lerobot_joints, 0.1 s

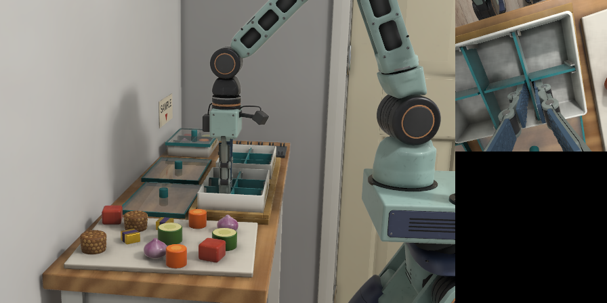R joints -11 15 -11 121 4 44 0, 423 6 54, 0 0 -100, 6 100 0, 13. Torso joints 325. Base. Camera 333 1314 459, 6 -97 -24, -100 -7 1
{"j1.pos": -10.8, "j2.pos": 15.2, "j3.pos": -11.2, "j4.pos": 121.1, "j5.pos": 4.3, "j6.pos": 44.2, "j7.pos": 0.4, "grip.pos": 9, "t1.pos": 324.9, "forward.pos": 0.0, "left.pos": 0.0, "turn_left.pos": 0.0}

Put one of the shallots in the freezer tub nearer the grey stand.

{"j1.pos": -10.9, "j2.pos": 14.8, "j3.pos": -11.3, "j4.pos": 121.0, "j5.pos": 4.2, "j6.pos": 44.6, "j7.pos": 0.5, "grip.pos": 9, "t1.pos": 325.0, "forward.pos": 0.0, "left.pos": 0.0, "turn_left.pos": 0.0}
